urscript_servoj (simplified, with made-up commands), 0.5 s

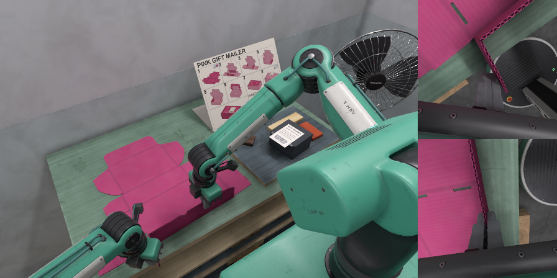R joints 107 14 -123 108 -83 58 -5, 491 -14 63, 2 0 -100, -100 -5 -2, 3. L joints 75 60 -94 130 77 -70 27, 423 206 41, 1 -21 -98, -69 -71 14, 0. Torso joints 620. Base. Camera 5 256 866, 63 -37 -68, -52 -85 -2
right: servoj([1.8659, 0.2459, -2.1414, 1.8900, -1.4476, 1.0201, -0.0896])
right: rq_move(249)
left: servoj([1.3127, 1.0480, -1.6373, 2.2614, 1.3391, -1.2299, 0.4690])
left: rq_move(255)
set_torso([0.620])
set_base([0.000, 0.000, 0.0000])

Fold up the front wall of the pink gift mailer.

right: servoj([1.8558, 0.2448, -2.1451, 1.8856, -1.4437, 1.0174, -0.0862])
right: rq_move(255)
left: servoj([1.3615, 1.1528, -1.5800, 2.2346, 1.4733, -1.2752, 0.3504])
left: rq_move(220)
set_base([0.000, 0.000, 0.0001])
